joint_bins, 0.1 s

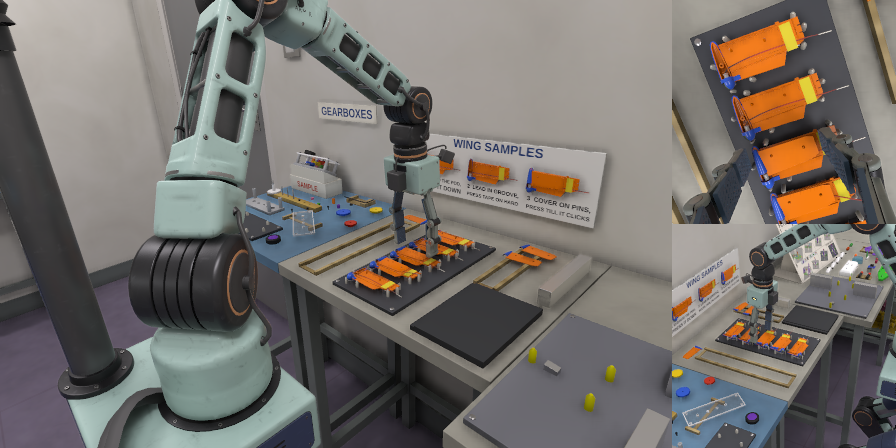R joints -38 29 -35 102 20 51 0, 523 88 42, 7 0 -100, -9 -100 0, 79. Torso joints 209. Base. Camera -116 -423 423, 59 71 -38, 75 -66 -7

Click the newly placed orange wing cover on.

130 129 129 126 127 131 125 72 128 128 128 128
